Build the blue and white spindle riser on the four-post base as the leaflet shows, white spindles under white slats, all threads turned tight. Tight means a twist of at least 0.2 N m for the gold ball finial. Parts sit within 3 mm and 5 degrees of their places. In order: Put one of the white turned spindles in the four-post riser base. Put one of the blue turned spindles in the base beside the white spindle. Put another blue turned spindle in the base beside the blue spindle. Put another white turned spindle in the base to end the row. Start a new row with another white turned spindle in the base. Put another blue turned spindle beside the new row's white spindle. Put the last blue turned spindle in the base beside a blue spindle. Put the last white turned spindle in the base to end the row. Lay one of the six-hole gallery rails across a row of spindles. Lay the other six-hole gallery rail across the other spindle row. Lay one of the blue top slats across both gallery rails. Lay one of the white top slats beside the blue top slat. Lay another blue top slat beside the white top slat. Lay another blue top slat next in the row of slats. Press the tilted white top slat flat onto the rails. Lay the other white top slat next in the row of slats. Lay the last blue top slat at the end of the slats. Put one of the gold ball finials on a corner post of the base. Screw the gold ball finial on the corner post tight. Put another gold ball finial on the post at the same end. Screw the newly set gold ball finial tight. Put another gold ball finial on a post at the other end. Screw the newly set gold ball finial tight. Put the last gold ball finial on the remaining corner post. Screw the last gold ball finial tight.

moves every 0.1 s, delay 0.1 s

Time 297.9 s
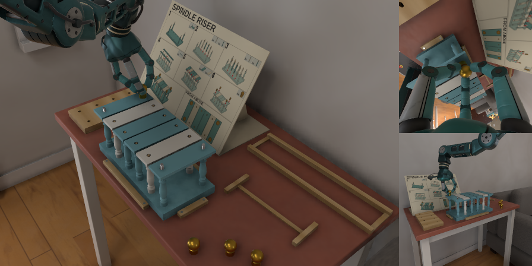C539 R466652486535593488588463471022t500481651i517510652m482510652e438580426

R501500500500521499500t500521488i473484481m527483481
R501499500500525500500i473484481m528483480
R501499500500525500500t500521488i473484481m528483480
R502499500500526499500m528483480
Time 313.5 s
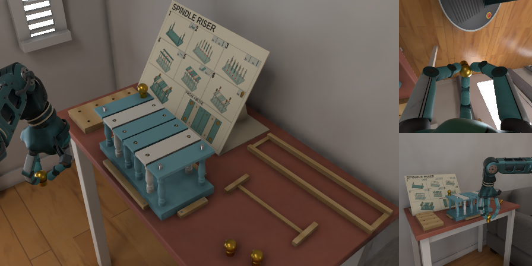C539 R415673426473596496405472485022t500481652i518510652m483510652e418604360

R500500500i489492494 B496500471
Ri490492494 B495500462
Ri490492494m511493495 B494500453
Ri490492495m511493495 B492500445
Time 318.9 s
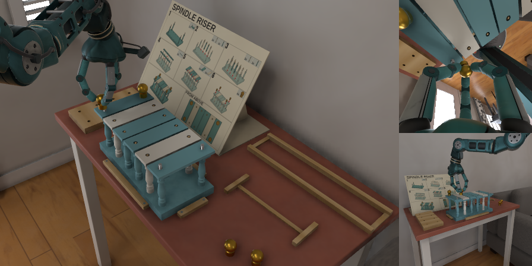C539 R445646467489596476458473413022t500482652i518510652m483510652e428580403

R499505506501495500500i490490494m510493495
R500504501i490490494m510493495
R500501500i490490494m510493495
Ri490490494m510493495
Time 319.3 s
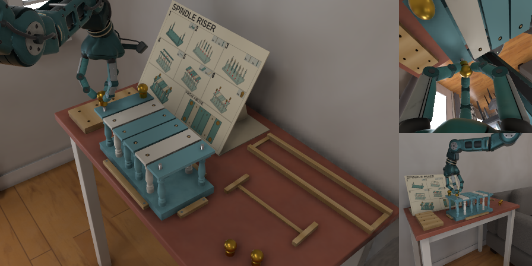C539 R444648470491597476465474410022t500482652i518510652m483510652e428578404

Ri490490494m510493495
Ri490490494m510493495
R501501500501500501500i490490494m510493495
R501503499i490490494m510493495
R501504499i490490494m510493495
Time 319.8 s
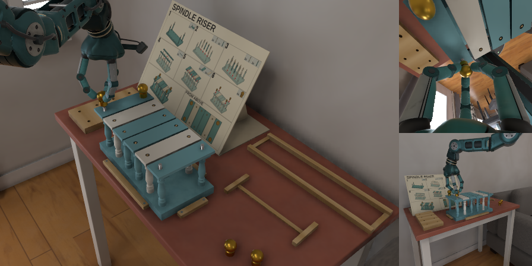C539 R444648470490597477465475410022t500482652i518510652m483510652e428578404

R500504499i490490494m510493495
R500504500i490490494m510493495
R500504500i490490494m510493495
R500504500i490490494m510493495
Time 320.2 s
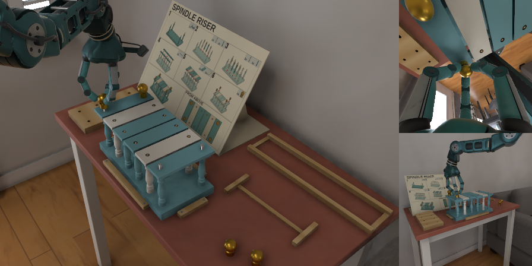C539 R445650470490597477465475410022t500482652i518510652m483510652e429578404

R500503500i490490494m510493495
R500502500i490490494m510493495
R500501500501500500500i490490494m510493495
Ri490490494m510493495
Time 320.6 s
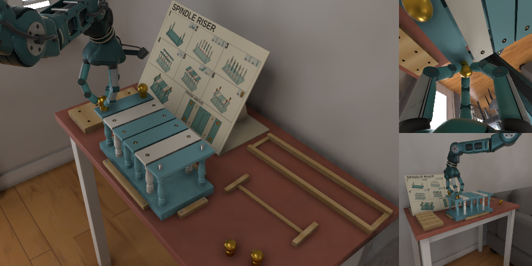C539 R445651470490597477465475410022t500482652i518510652m483510652e429578404

Ri490490494m510493495
R500501500500506500500i490490494m510493495
R501501499500526500500i490490494m510493495
R502501499500546500500i490491495m510493495
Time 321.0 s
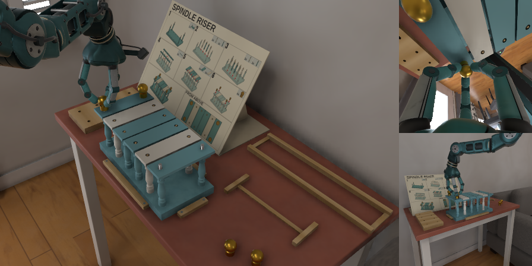C539 R445651470488597479457476413022t500482652i518510652m483510652e428579404

R502501498499556500500t500510495i490490495m510493495
R501501498499558500500i490491495m510493495
R501501498500558500500i490490494m510493495
R500501497500558499500i490490494m510493495
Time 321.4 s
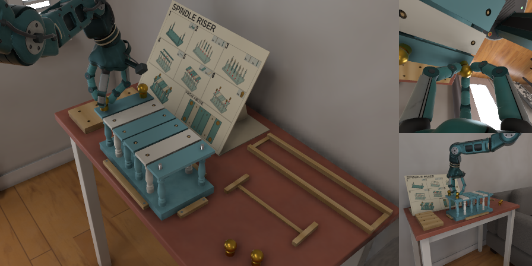C539 R445651470475597494408475471022t500482652i518510652m483510652e428577405

R500501497499558499500i490490495m510493495
R499501498499558500500i490490495m510493495
R499501498499558500500i490491495m510493495
R498501498500558500500t500509496i490490495m510493495
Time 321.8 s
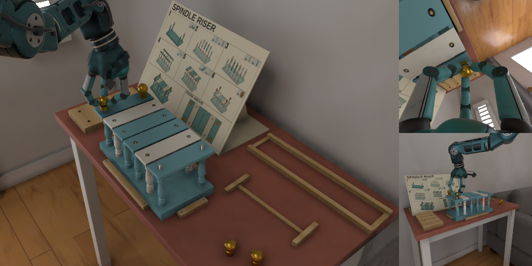C539 R445651469480597515418475552022t500482652i518510652m483510652e428574408

R498501499500557500500i490490494m510493495
R498501499500557501500i490490494m510493495
R497501500500558501500i490490494m510493495
R497501501500558501500t500510496i491491495m510493495
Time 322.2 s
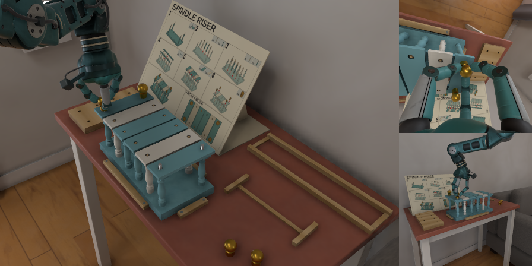C539 R445651469498597525485475596022t500482652i518510652m483510652e429572410

R498501501500558501500i490491495m510493495
R498501502500558501500i491491495m510493495
R498501502500557501500i491491495m510493495
R498501503501558501500i490490495m510493495
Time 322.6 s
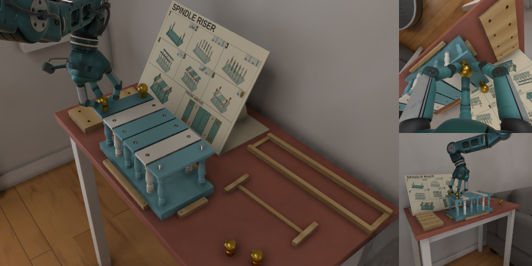C539 R444651469518597518562475574022t500482652i518510652m483510652e430570411

R499501503501558501500i490490495m510493495
R500501503501558501500i490491495m510493495
R500501503501558501500i490490495m510493495
R501501503501558500500i490490494m510493495
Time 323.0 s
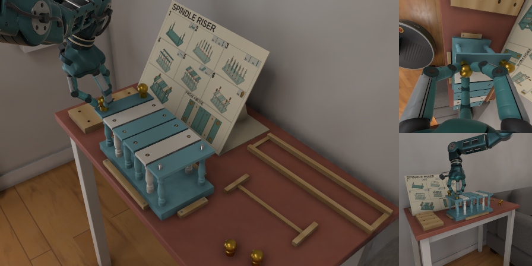C539 R444651469525597498597475501022t500482652i518510652m483510652e431573409

R501501503501557500500i490490495m510493495
R502501502501557500500i490491495m510493495
R502501502501558500500i490491495m510493495
R503501502500558499500i490490494m510493495
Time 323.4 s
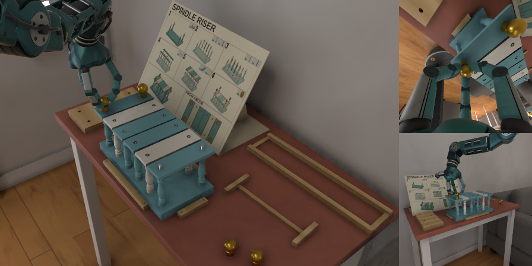C539 R444651470517597482571475435022t500482652i518510652m483510652e430575406

R503501501500557499500i490491495m510493495
R502501501501552500500i490491495m510493495
R501501501501531500500i491491495m510493495
R501501500500511500500i490490494m510493495
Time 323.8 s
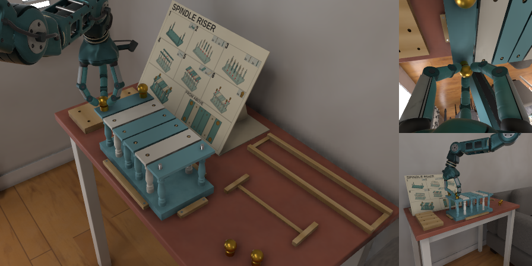C539 R444651470497597475494475403022t500482652i518510652m483510652e429578404

Ri490490494m510493495
Ri490491495m510493495
Rt500507497i493493497m507495497
R500501501498499499500t500502499i498498499m502499499
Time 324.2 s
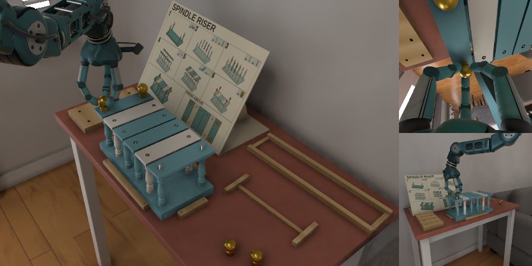C539 R444651470496597475490475404022t500482652i518510652m483510652e429578404

R500501501496494499500t500499500i501500500m499500500
R499501500496474499500t500498500
R498501499498453500500t500498500i501501500m499501500
R497500499500444500500t500498500i502501500m498501500
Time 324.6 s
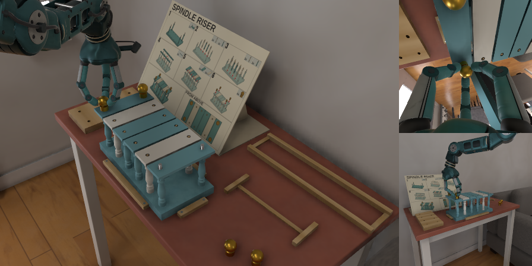C539 R445651470502596471506471404025t500481652i519511652m481511652e429574408

R498499499501443501500t500497500i503502500m497502500
R498499498500443501500i501501500
R499500498500443500500t500497500m499501500
R499500498500442500500i501500500
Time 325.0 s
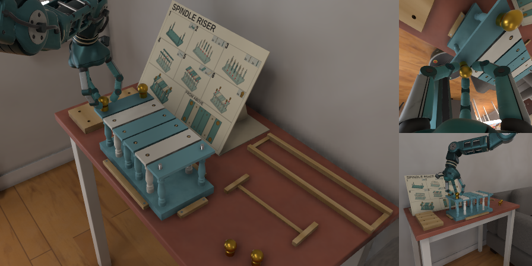C539 R444651470525596485581471449032t500477652i521512652m478513653e429575407

R500500498500442501500t500498500
R500500498499443501500
R501500498499444500500
R501500498500443500500
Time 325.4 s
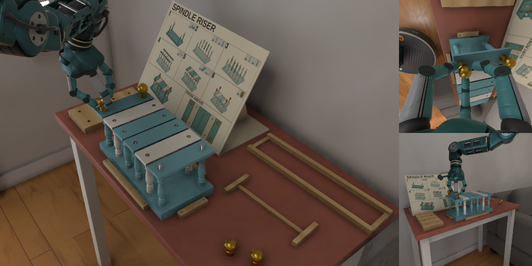C539 R444651469528596508592471528034t500475652i522512652m478513653e429574407

R501500498500443500500
R501500499500443500500
R501499500499443500500
R502499500499443500500
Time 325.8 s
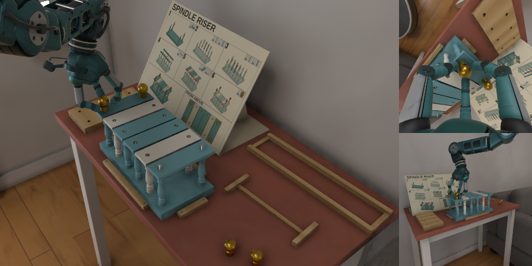C539 R444651469512596527540471587034t500475652i522512652m478513653e429574407

R502500500500443500500
R502500500500443500500
R501500500500442500500
R501500501500442499500
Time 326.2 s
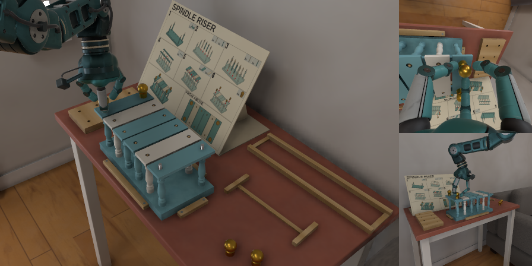C539 R445651469488596526461471587034t500475652i522512652m478513653e430574408

R501500502500443499500
R500500502500443500500
R500500502500443500500
R500500501500443500500
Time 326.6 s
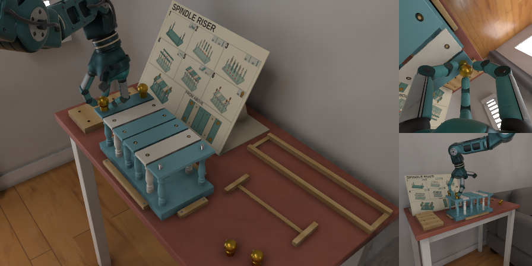C539 R445651470472596508408471527034t500475652i522512652m478513653e429574408

R499500502501443500500
R499500502501443500500
R499500501501449500500
R500500501501469499500
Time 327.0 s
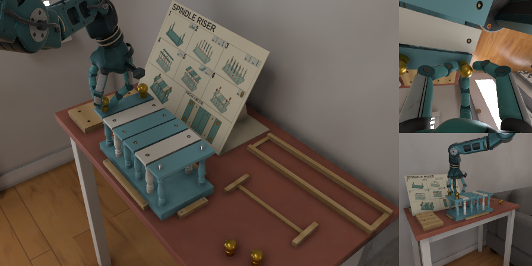C539 R444651470475596484419471449034t500475652i522512652m478513653e429574408

R501500500500489499500
hold
hold
R500499499t500503500i498499500m503498500
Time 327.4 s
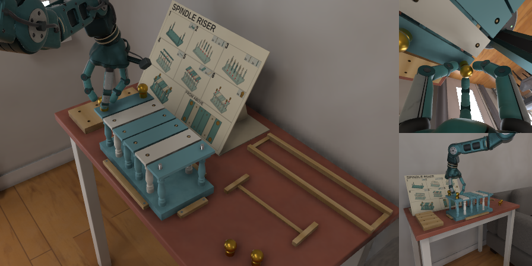C539 R445651470479596480429472435034t500475652i522512652m478513653e429574408

R500499498t500505500i496498500m504497500
hold
R500500499500501501500t500505500i496498500m505497500
Rt500505500i496498500m505497500
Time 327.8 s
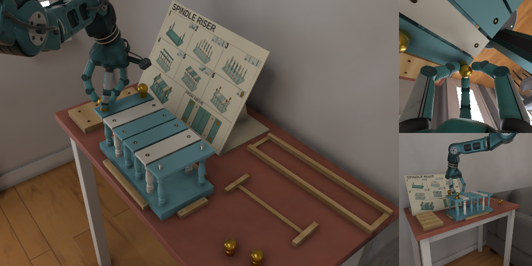C539 R445651469479596481429472436026t500479652i519511652m481511653e429575407

R500500500500504500500t500501500i499500500m501499500
R500500498500523500500t500504498i495497498m506496497
R500500497500544500500t500508495i489494494m511493493
R500500497500555500500t500510495i488493493m512493493
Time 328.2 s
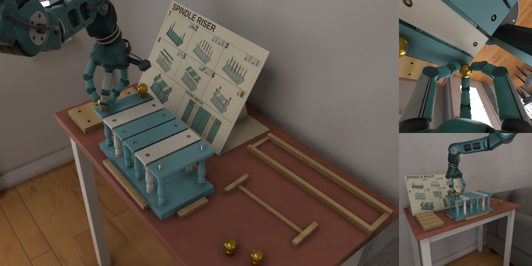C539 R445651469474596486416471454024t500480653i518510653m483510653e429575407

R500500497500557500500t500508496i491494495m510494494
R499499497499557500500t500509496i490494495m511494494
R499499498499557500500t500510496i489493495m512493494
R499499498499557500500i488493494m513492493
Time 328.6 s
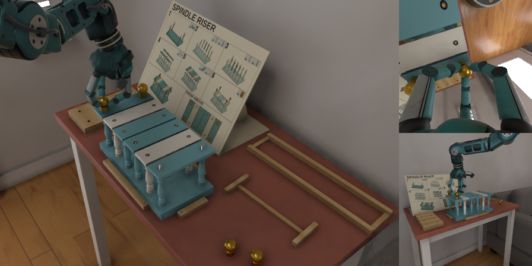C539 R445651469473596510410471533022t500480652i517510652m483510652e429575407

R498499499500557500500
R498499499500557500500
R498499499500557500500
R498499500500557500500
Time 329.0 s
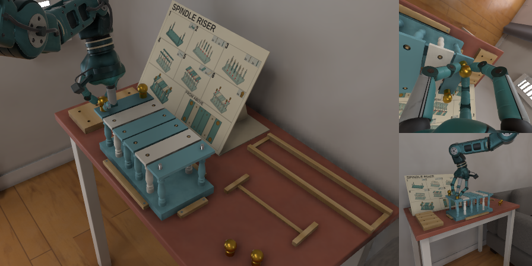C539 R444651469490596527466471589022t500480652i517510652m483510652e429576406

R498499501500557501500
R498499501500557501500
R498499501500557500500
R498499502500557500500
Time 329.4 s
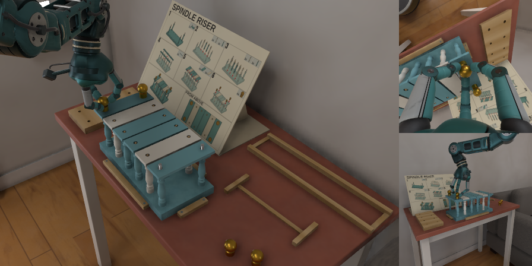C539 R444651469514596525544471585022t500480652i517510652m483510652e429575407

R499499502500558500500
R499499502501558500500
R500499503501557500500
R500499503501557500500
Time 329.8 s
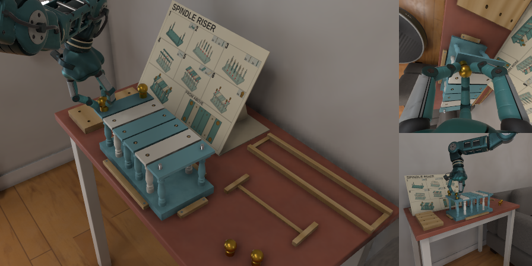C539 R444651469529596506593471522022t500480652i517510652m483510652e429575407

R501499502501557500500
R501499502501557500500
R501499502500557500500
R502499501500557500500
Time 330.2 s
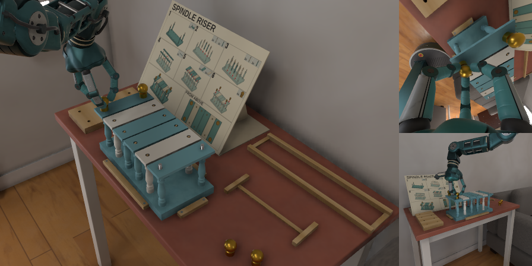C539 R444651469523596483578471444022t500480652i517510652m483510652e429574407

R502499501501557500500
R502499500501557499500
R502499500500553499500
R501499500500534500500
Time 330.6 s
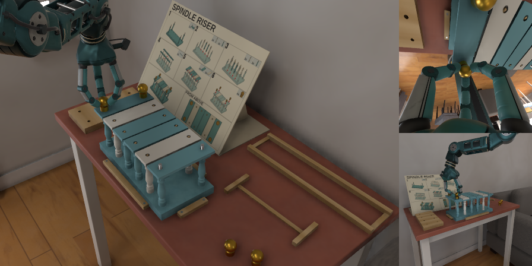C539 R444651470506596472520471406022t500480652i517510652m483510652e429575407

hold
R500499500500502499500t500509496i490493495m510493494
Rt500507497i493494496m508494496
Ri493494496m508494496
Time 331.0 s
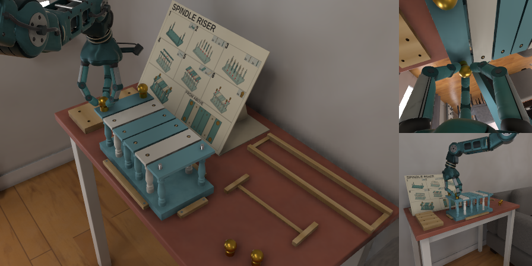C539 R444651470497596472490472405022t500480652i517510652m483510652e429575407

Rt500505498i494496497m507495497
Rt500502499i498498499m502498499
R500499500500496500500t500499500i501500500m499500500
R499500500500476500500t500499500
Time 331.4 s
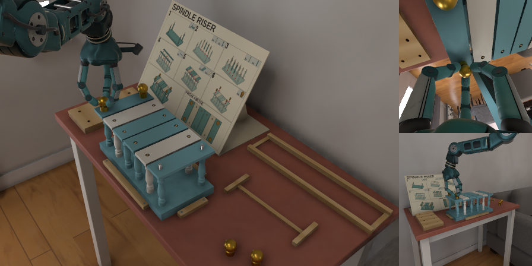C539 R444651470498596472493472404025t500479652i518510652m482510653e429575407

R498500499500455500500t500498500i501501500m499501500
R497500498500445500500t500498500i502501500m498501500
R498500498499443501500t500497500i502501500m497501500
R499500499499442501500
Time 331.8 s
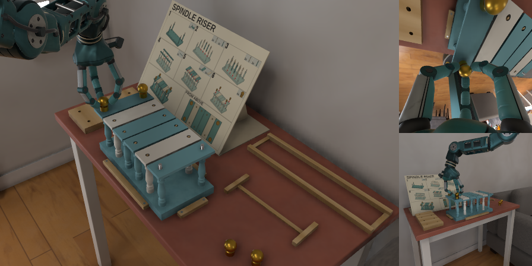C539 R444651469518596477559471425029t500477652i520511652m480512653e429575407

R499500499500442501500i501501500
R499500498500443500500i501501500
R500500498500443500500t500499500
R500500497500443501500i501501500
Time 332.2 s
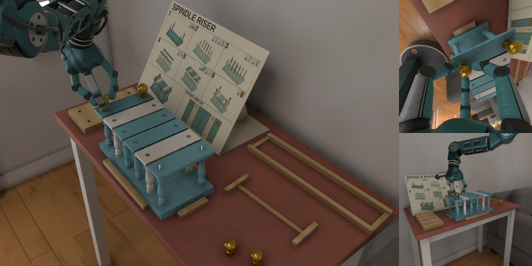C539 R444651469529596499596471496032t500475652i521512652m479512653e429575407

R501500497500443501500m499500500
R501500498500443500500
R502499499499443500500
R501499499499443500500
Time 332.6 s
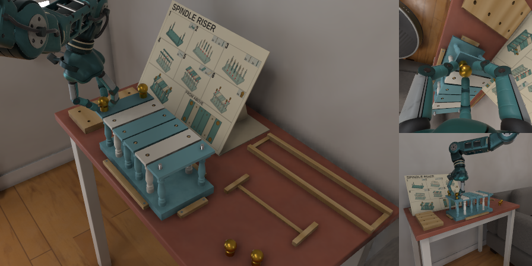C539 R444651469520596521566471569034t500475652i522513652m478513653e429575407

R501500499500443500500
R501501499500443500500
R502500500500443500500
R502499501500443499500
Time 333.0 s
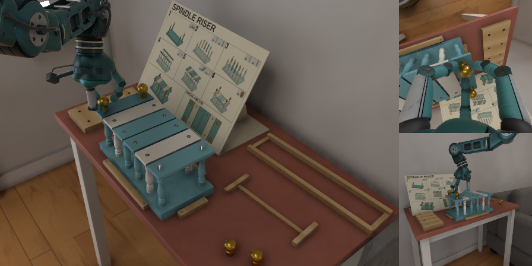C539 R445651469497596529492471595034t500475652i522513652m478513653e429575407

R502499501500443499500
R501500501500443500500
R501500501500443500500
R500500501500443499500
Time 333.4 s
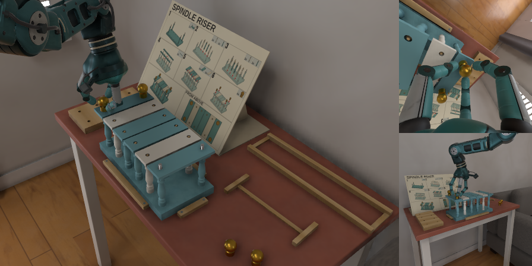C539 R445651469476596517423471556034t500475652i522513652m478513653e429575407

R500500502500443499500
R500500502500443500500
R499500502500443500500
R499500502501443500500
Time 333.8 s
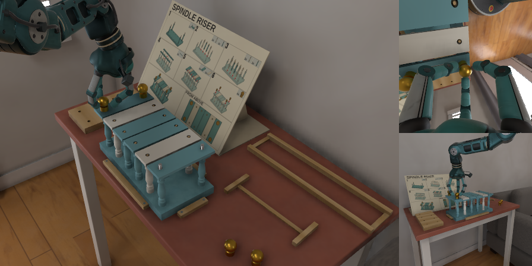C539 R445651469472596493407471479034t500475652i522513652m478513653e429574408

R499500502501447500500
R500500501501467500500
R501500500500488500500
R501500499500498500500
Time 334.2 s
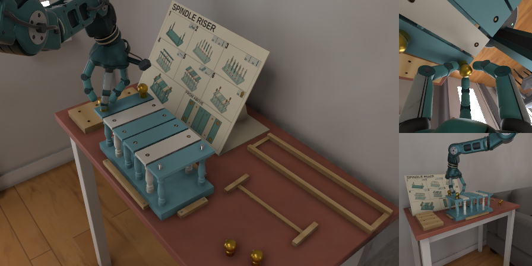C539 R445651470479596481429471436034t500475652i522513652m478513653e429575407

hold
hold
Rt500503500i498499500m503498499
R499500500t500505500i496498500m505497499
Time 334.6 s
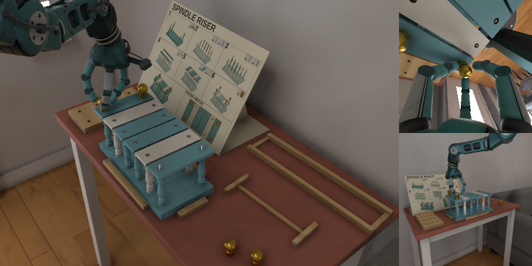C539 R445651469479596481429471436033t500475652i522512652m478512653e429575407

Rm505497500
Rt500505500i496498500m504498500
Rt500499500i496498500m504498500
R500500499500505500500t500502499i497498499m503498499
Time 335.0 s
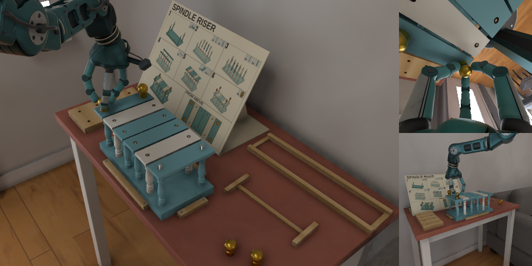C539 R445651470479596481429471436025t500479653i518511653m483510653e429575407

R500500498500524500500t500506497i492496496m508496496
R501500498500544500500t500511495i488493493m512493493
R501500497500555500500t500512495i487493493m513492493
R500500497500557500500
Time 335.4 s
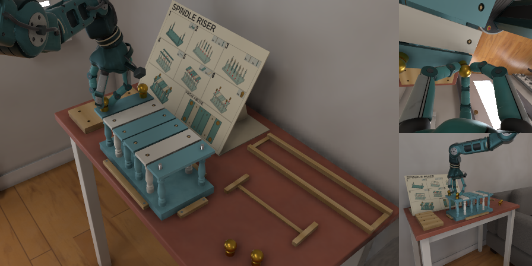C539 R444651469472596492408471472022t500480652i517510652m484509652e429575407

R500499497499557500500
R499499497499557500500
R499499498499557500500
R498499498499557500500
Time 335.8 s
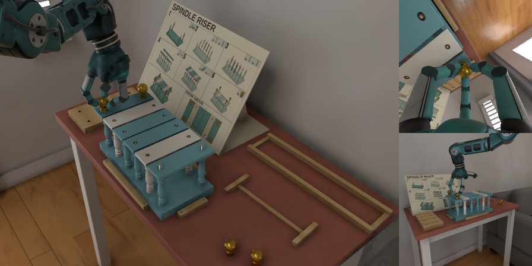C539 R445652469477596518425471559022t500480652i517510652m484509652e429575407

R498499498500557500500
R498499499500557500500
R497499499500557501500
R497499500500557501500
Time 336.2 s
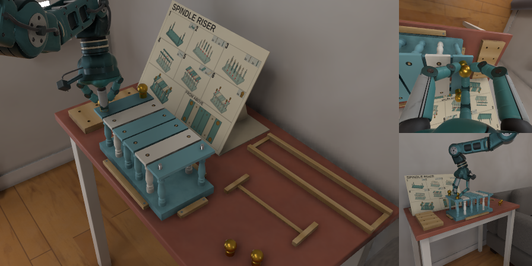C539 R444652469499596529495471596022t500480652i517510652m484509652e429575407

R497499500500557501500
R498499501500557500500
R498499502500557500500
R498499502500558500500i489493494m512492493
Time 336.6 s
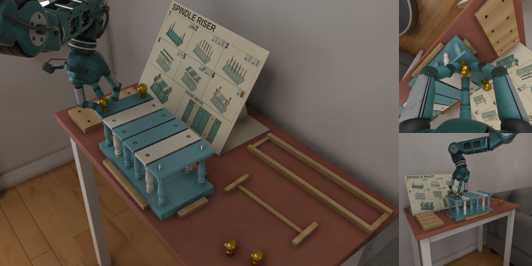C539 R444652469521596519569471567022t500480652i517510652m484509652e429575407

R499499502501557501500i489493494m512491493
R499499503501557500500i489493494m512491493
R500499503501557500500i489492494m512491493
R500499503501557500500i489492494m512491493
